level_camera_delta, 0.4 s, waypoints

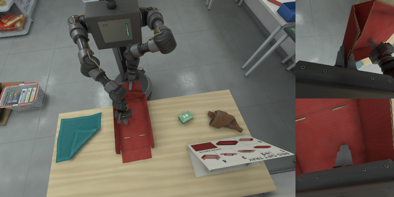R -178 978 303, 5 95 -31, -99 0 -15, 0. L -151 899 551, -17 83 -53, 14 -51 -85, 4. Base. Camera 995, -2 89 45, 100 2 0

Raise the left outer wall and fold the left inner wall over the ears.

R500510500501500500500 L500506502518500503503 B500500500
